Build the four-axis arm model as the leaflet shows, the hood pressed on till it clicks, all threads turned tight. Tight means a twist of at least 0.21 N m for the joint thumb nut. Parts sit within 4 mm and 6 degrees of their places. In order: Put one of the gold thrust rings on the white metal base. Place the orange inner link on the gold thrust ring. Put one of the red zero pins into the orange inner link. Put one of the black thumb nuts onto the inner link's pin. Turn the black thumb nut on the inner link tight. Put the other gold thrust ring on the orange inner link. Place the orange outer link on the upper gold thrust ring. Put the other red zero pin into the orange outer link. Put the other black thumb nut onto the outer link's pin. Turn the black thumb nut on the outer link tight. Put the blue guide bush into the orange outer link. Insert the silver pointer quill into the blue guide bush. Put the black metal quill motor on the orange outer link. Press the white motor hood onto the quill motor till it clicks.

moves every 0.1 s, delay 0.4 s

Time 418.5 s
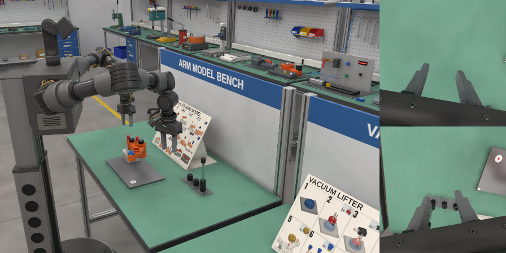C521 R474665620500600499419500559044e441576573 L399704794501600500583499444050e360605830

hold
hold
hold
R507501502
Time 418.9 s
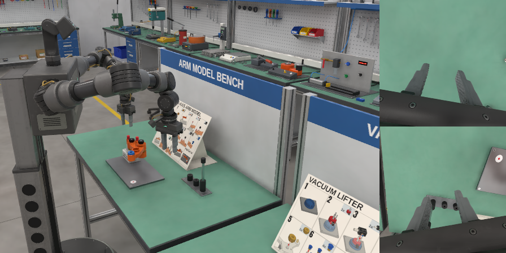C521 R474666619500600500419500559044e441576572 L399703794500600500583500444050e360605830

R515502506
R524504510
R532505514
R540507516
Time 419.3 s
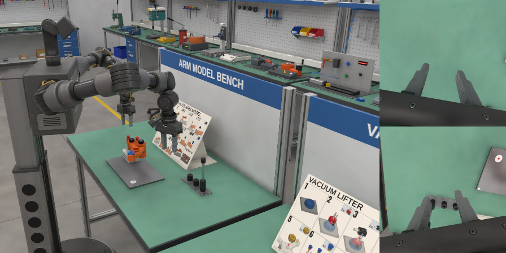C521 R474666619500600500419500559044e441576572 L399703794500600500583500444050e360605830

R545508518
R546508519
R545508519e512514554
R539510516e509516551
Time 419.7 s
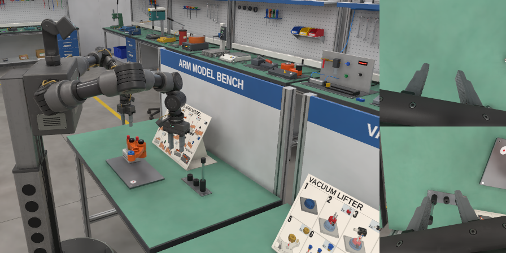C521 R483667623500600500419500559044e444578580 L399703794500600500583500444050e360605830

R530512512
R517514507
R507513502
R501508499
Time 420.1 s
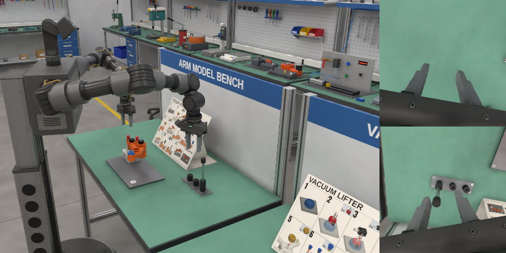C521 R502670630499600500419500559044e451583600 L399703794500600500583500444050e360605830

hold
hold
R500500500
hold
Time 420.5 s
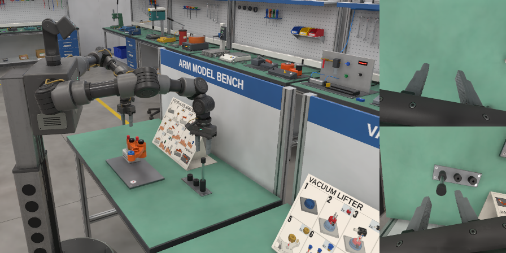C521 R510676634500600500419500559044e453590613 L399703794500600500583500444050e360605830

R501503500
R501508500
R501515500
R501519500
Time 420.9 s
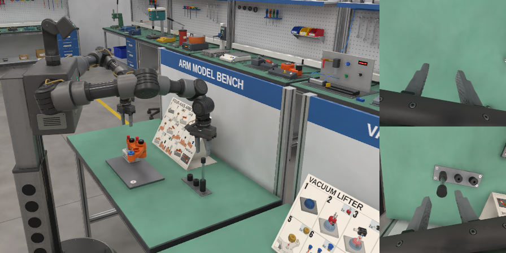C521 R510676634500600500419500558044e453591612 L399703794500600500583500444050e360605830

R501519499e502517501
R501515499
R500510500
R500503500501500500500
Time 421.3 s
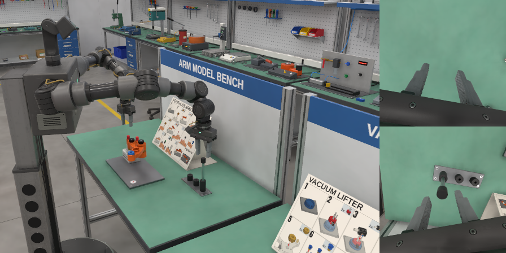C521 R510679634500600500419500559044e453593613 L399703794500600500583500444050e360605830

hold
hold
R500500500500500500460
R500500500500500500460
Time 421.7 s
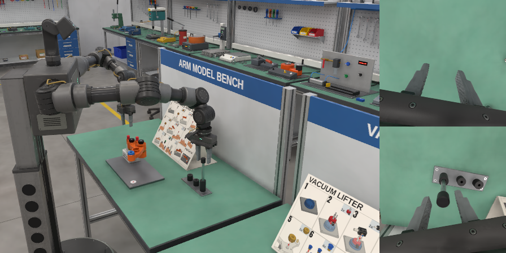C521 R511686634500600500419500559044e453599614 L399703794500600500583500444050e360605830

R500500500500500500460
R500500500500500500466
hold
hold
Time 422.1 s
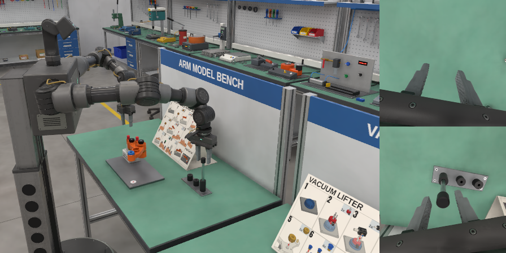C521 R511686634500600500419500559044e454599613 L399703794500600500583500444050e360605830

hold
hold
hold
hold
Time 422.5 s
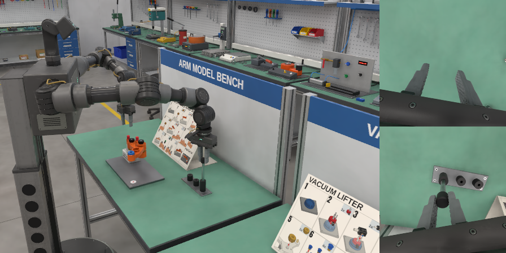C521 R511686634500600500419500559021e453599614 L399703794500600500583500444050e360605830

R500492500
R500482500
R499469500
R498459500
R494452501500498500500
R488449502499495500500
R479451504499493500500
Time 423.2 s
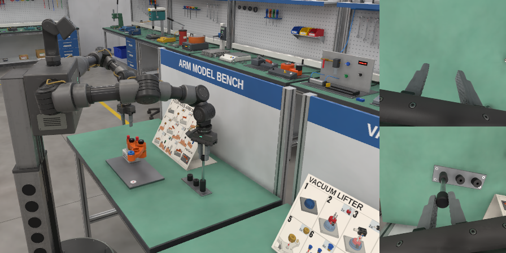C521 R511682634500600500419500559021e453597613 L399703794500600500583500444050e360605830

R470455506500491500500e488458478
R461465508500491501500e484459473
R453473509500491501500e484466472
R448481511500491501500e483470474
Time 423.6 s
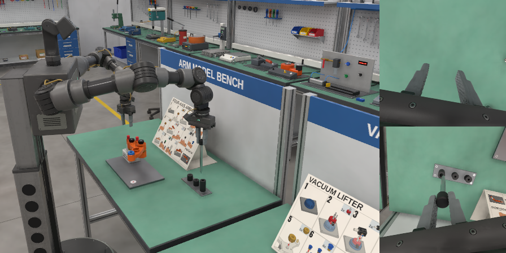C521 R507662635501600500416501555021e451584611 L399703794500600500583500444050e360605830

R447487512501490501500e484475478
R446490512500490501500
R446491512500491501500
R446491512500491501500
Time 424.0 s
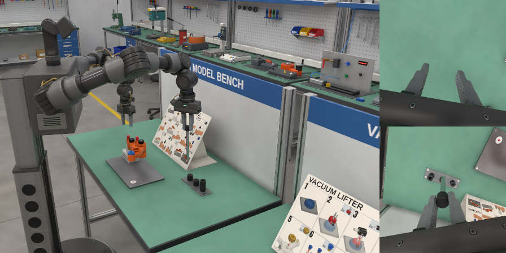C521 R491648638501600500410501544021e445568600 L399703794500600500583500444050e360605830

R446491512500491501500e490487492
R446491512500491501500e490486496
R446490512500491501500e491487499
R445490513500490502500e492487502
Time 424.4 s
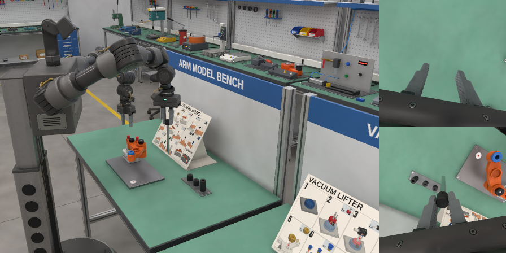C521 R468644643501600500405501531021e439559591 L399703794500600500583500444050e360605830

R447491512500491502500e493487505
R453495511500492501500e494489508
R461501509500493501500e497493509
R476508506500495501500e503500508
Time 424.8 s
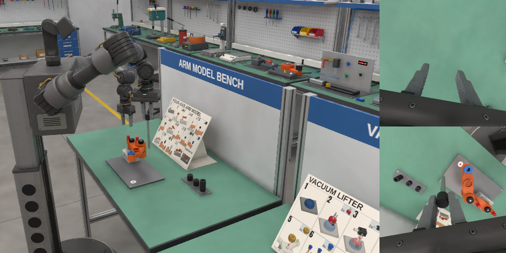C521 R446639648502600500402502518021e435554589 L399703794500600500583500444050e360605830

R490512503e506505505
R498510501e505505502
R500504500e502502500
Re501500499
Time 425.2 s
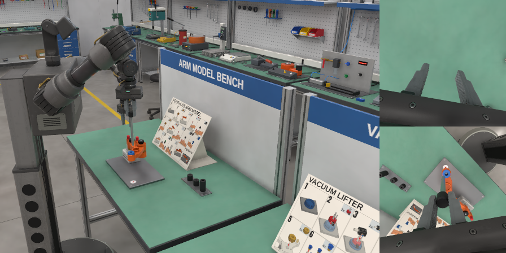C521 R429638652501600500400501507021e433549592 L399703794500600500583500444050e360605830

R499499500
hold
R500503500
R499510500500500499500
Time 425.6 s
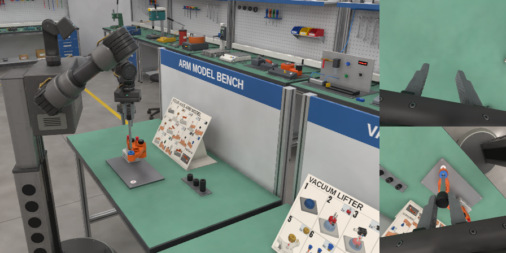C521 R428641652500600500400500506021e434550594 L399703794500600500583500444050e360605830

R498513499
R498512499
R499512500
R500515500
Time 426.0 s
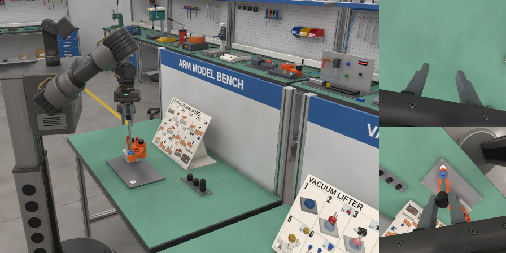C521 R427642653501600500400501506021e435551594 L399703794500600500583500444050e360605830

R500522500
R500529500e513518510
R500535500e514522513
R500537500
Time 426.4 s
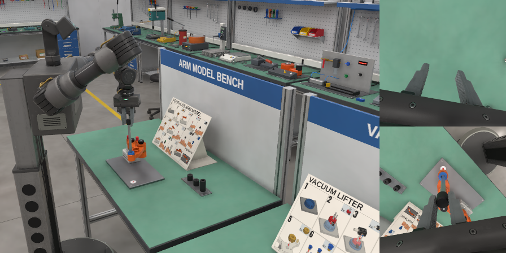C521 R427648652501600500400501506021e437554596 L399703794500600500583500444050e360605830

R500538500
R500537500
R499535499
R500530499
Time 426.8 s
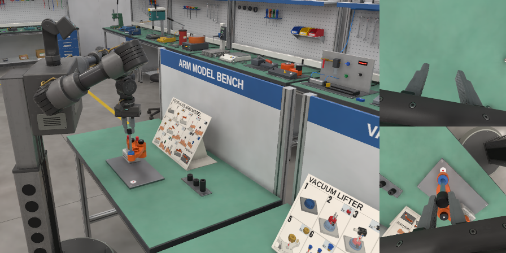C521 R427659653501600500400501506021e442562600 L399703794501600500583500444050e360605830

R500523500
R500515500
R499508500
R499503500
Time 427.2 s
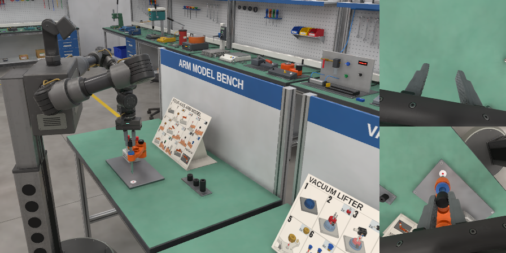C521 R427676652501600500400501506021e448575605 L399703794500600500583500444050e360605830

hold
hold
R500501500500500500515
hold
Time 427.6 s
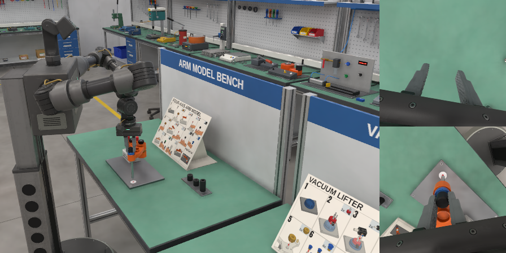C521 R427682652501600500400501506021e451582606 L399703794500600500583500444050e360605830

hold
hold
R500495500
R500487500
R501477497
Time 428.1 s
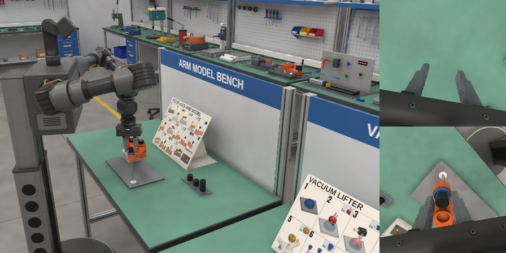C521 R427682652501600500400501506036e451582606 L399703794500600500583500444050e360605830

R503468491e489470482
R507472479e488474468
R513486463e489490452
R517499452500500501500e489504441
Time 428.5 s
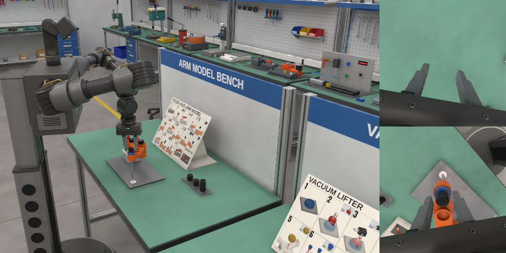C521 R427680653501600500400501506036e450580606 L399703794500600500583500444050e360605830

R519507448e487511439
R519510448e484514442
R519511449e481516445
R518510450e478516448
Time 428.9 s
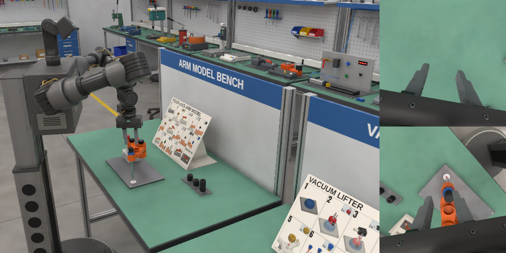C521 R430669644502600500400502506036e446571593 L399703794501600500583499444050e360605830

R518510450e476516452
R517510453500500500500e476514460
R515509458
R512507468
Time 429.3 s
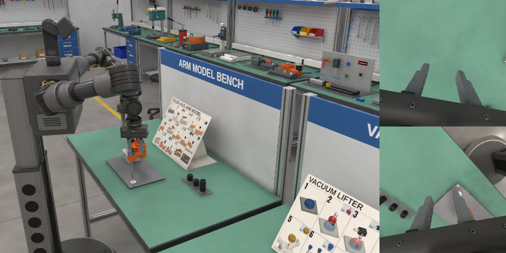C521 R438673623501600500400501506036e439577568 L399703794500600500583500444050e360605830

R508504478499500500500
R505502487
hold
hold
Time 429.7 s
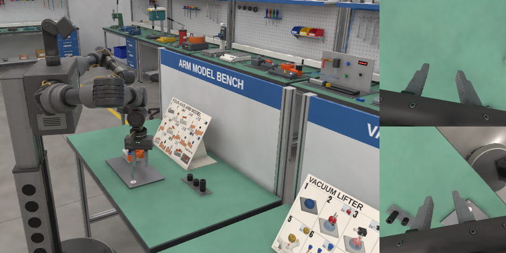C521 R445677603500600501400500506036e429583550 L399703794500600500583500444050e360605830

R500500500
hold
B500500499
B500500491
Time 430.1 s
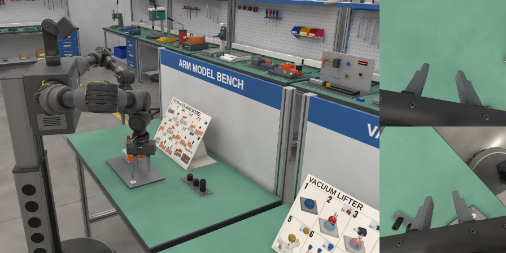C521 R447678597500600500400500506036e426585546 L399703794500600500583500444050e360605830

B500500476
B500500459
R499501497 L501499498 B500500445
B500500437
L501499498 B500500434
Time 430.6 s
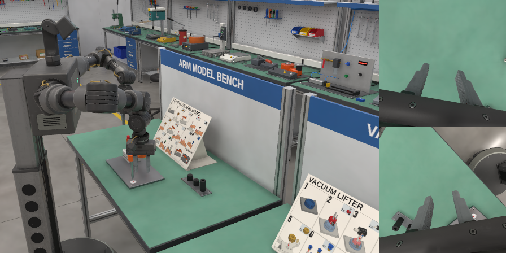C521 R447678597500600500400500506036e425585545 L399703794500600500583500444050e362605830

B500500437
B500500444
B500500456
L499500501 B500500472
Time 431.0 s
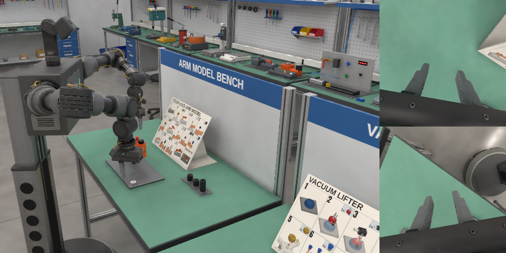C521 R433679578500600500402500522036e404585532 L419703781501600500573499431050e386605823

R501499501 L499501502 B500500488
R502499502 L499501503
hold
R500500501
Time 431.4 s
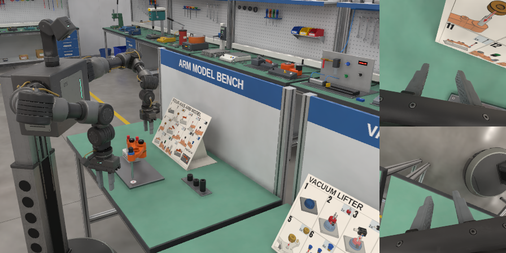C521 R416679562500600500408500538036e379585521 L436703764500600500560500420050e412605811

hold
hold
L500491500
L500483502500499500500
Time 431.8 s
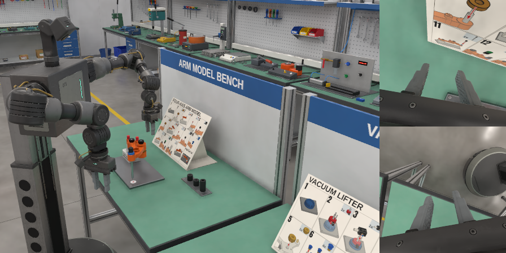C521 R414678561500600500409500540036e376585520 L438703762500600500558500419050e414605810

L499481506500492500500
L497483511500485499500
L497489516500482499500
L497495520500481500500
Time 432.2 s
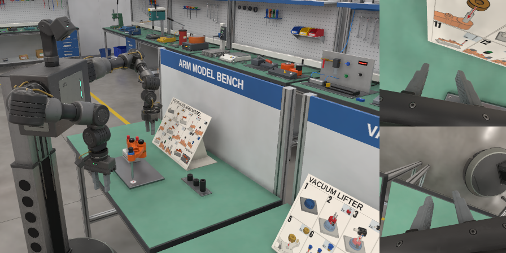C521 R414679561500600500408500540036e376585520 L438702762500600500558500419050e414605810

L496500522500480500500
L496501523500480499500
L496502522500480499500
L496501522500481499500
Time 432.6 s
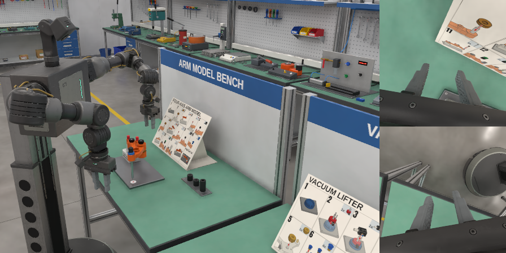C521 R414679561500600500408500540036e376585520 L437695766502600500571499430050e407603814

L496501522500481499500
L496501522500481499500
L497502523500480499500
L497502523499480499500
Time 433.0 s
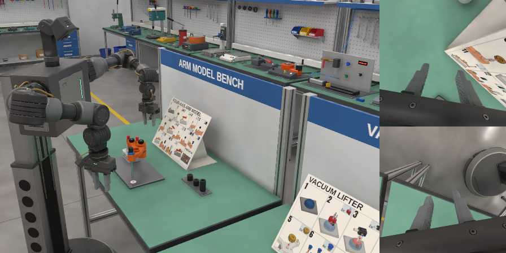C521 R414679561500600500408500540036e376585520 L435695776502600500589498454050e398605819

L498502522499480500500
L498502522500481500500
L499502522500481499500
L500502522499481499500
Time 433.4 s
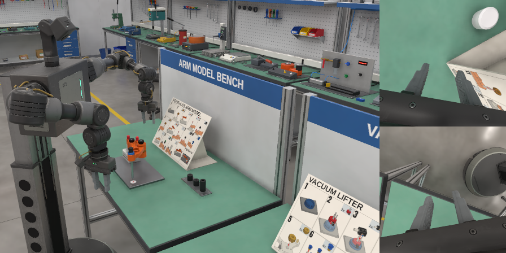C521 R414679561500600500408500540036e376585520 L434696785504600500598497480050e389607822

L501502522499481499500
L502503523500481499500
L503503522500480499500
L503503522499480499500
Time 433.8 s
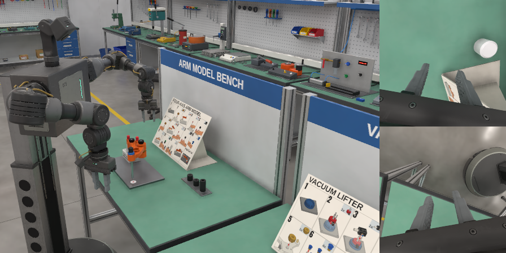C521 R414679561500600500408500540036e376585520 L433697794504600500600496508050e382609824

L504503522499481499500
L505503522499481499500
L506503521499481499500
L507503521499481499500
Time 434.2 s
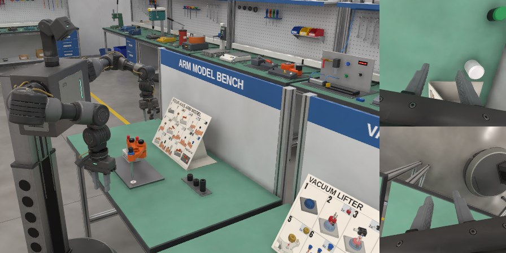C521 R414678561500600500408500540036e376585520 L434698804505600501593495536050e378610825

L508504521499480499500
L508504521499480499500
L508504520499481499500
L509504520499481499500
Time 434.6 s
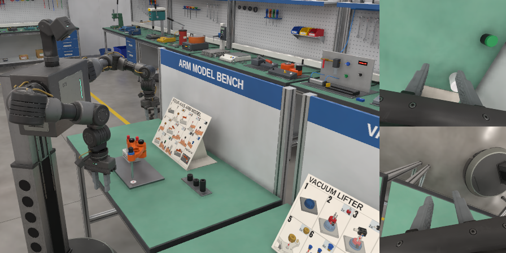C521 R414678561500600500408500540036e376585520 L436699813506600500579495561050e376610825

L509504520499481499500
L509503520499481499500
L510503520499480499500
L510504520499481499500
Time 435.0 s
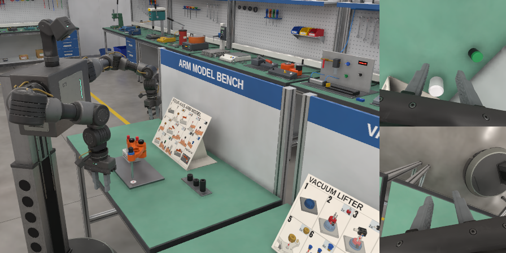C521 R414679561500600500408500540036e376585520 L439701822508600500559495581050e378610825

L509505520499481499500
L509504519498481499500
L508506519498481499500
L508510516499482499500
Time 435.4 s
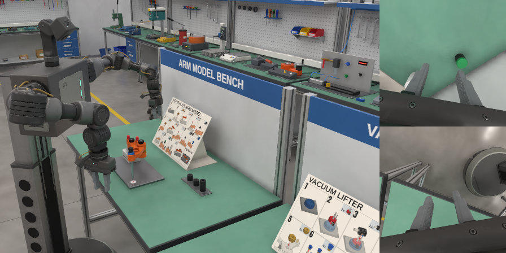C521 R414679561500600500408500540036e376585520 L443703830509600501533497594050e382609824

L505513510499487500500
L502514504499493500500
L500509501500497500500
hold
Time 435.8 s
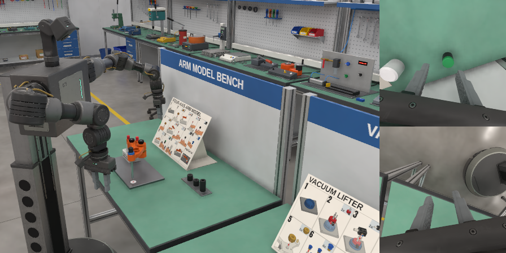C521 R414679561500600500408500540036e376585520 L447705838510600500506499600050e387609823

hold
L500500500500500499500
L500500500
hold
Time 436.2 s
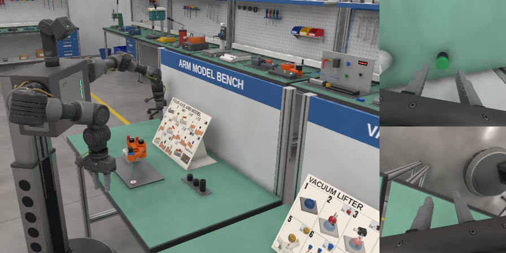C521 R414679561500600500408500540036e376585520 L448710841509600501493500600050e392610821

L500503500
L500509500
L500516499
L499521499
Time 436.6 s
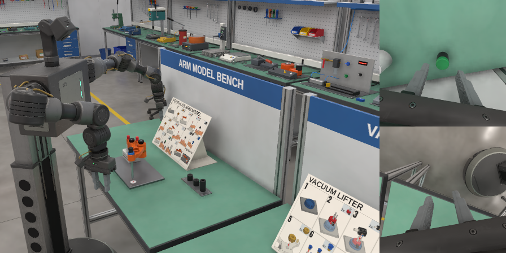C521 R414679561500600500408500540036e376585520 L448710841510599501493500600050e391610821

L500521499
L500516500
L500510500
L500504500500500500500
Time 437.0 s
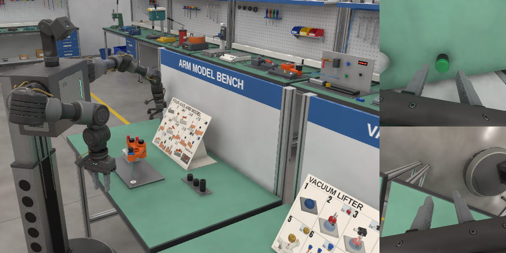C521 R414679561500600500408500540036e376585520 L448714841510599501493500600050e393611821

hold
hold
L499499500500500500460
L500500500500500500460
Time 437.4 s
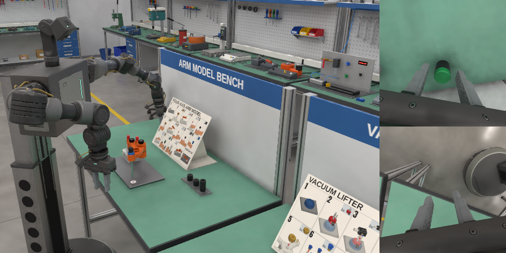C521 R414679561500600500408500540036e376585520 L448721841510599501493500600050e396613819

L500500500500500500460
L500500500500500500460
L500499500500500500469
hold
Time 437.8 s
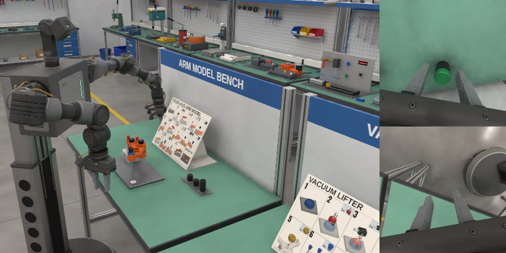C521 R414679561500600500408500540036e376585520 L448721841510600501493500600050e396613819

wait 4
L500491500
L499481499
L499470494500502500500
L499462487500505500500
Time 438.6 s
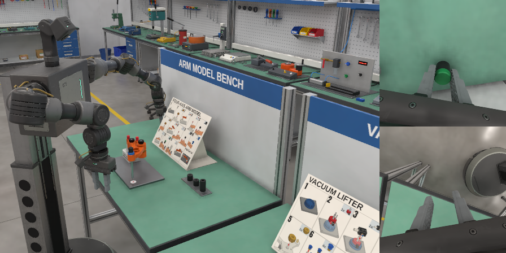C521 R414679561500600500408500540036e376585520 L448721841510600501493500600027e396613819

L497463473500509500500
L496468459500512500500
L495475450500513501500
L495479446499513501500
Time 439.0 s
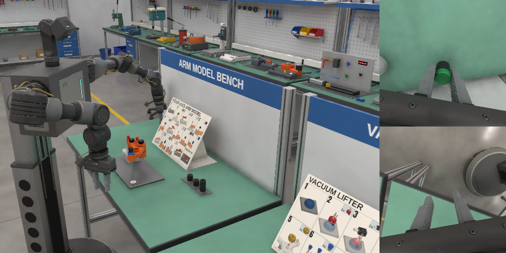C521 R414679561500600500408500540036e376585521 L448714840510599501494500600027e392611821

L495481445499512501500
L495482444499513500500
L495482444500513500500
L494481444500513500500
